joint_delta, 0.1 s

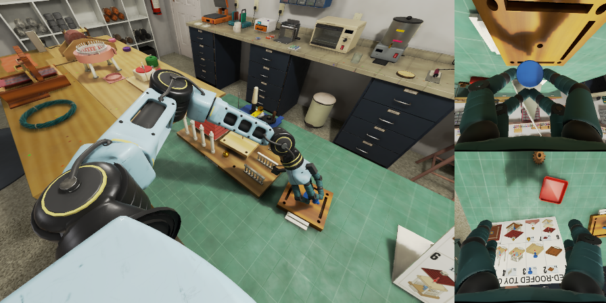R joints 150 79 -126 112 -71 108 123, 380 -370 319, 0 0 -100, 0 100 0, 112, tips 19 -66 131, 19 66 131, -19 66 131, -19 -66 131. L joints 92 44 -115 101 -65 28 48, 497 41 92, 16 -66 -73, 98 20 3, 34, tips 18 24 130, 19 -26 131, -19 -7 130, -19 4 130. Torso joints 752. Base. Camera 111 53 591, 49 46 -74, 68 -73 0

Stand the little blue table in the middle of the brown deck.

Rt500500500i500500500m500500500r500500500 L568439454486456549596485t500490498i500517495m500514493r500485492 B500500500
